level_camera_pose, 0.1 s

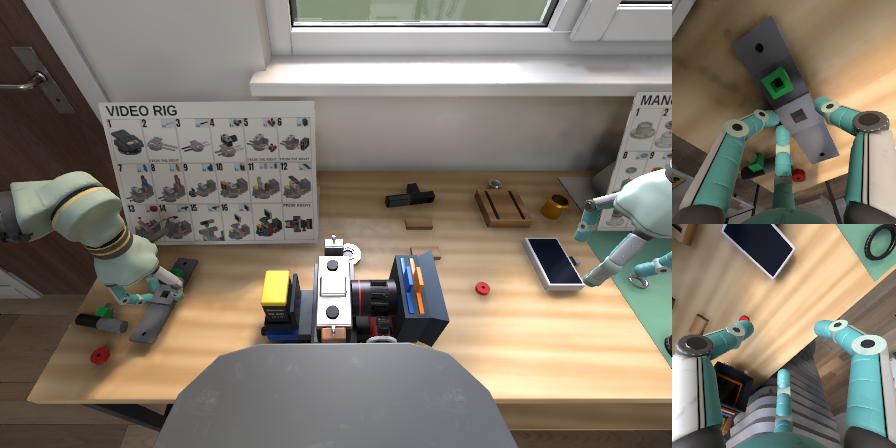R 394 375 257, 0 100 -1, 18 -1 -98, 78, tips 0 -47 147, 41 23 147, -41 24 146. L -352 542 296, -1 100 0, 99 0 -14, 32, tips 0 46 147, 10 -8 148, -11 -8 147. Base. Head -1 49. Camera 566, 0 76 66, 100 0 0
R599594314500600499518499402078t500500500i500500500m500500500 L412635324499600500599500486032t500500500i500500500m500500500 B500500500 E500500

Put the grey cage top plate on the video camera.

Ri501500500m500500501 L412627324500600500599500486018t500474494i498516495m503516494
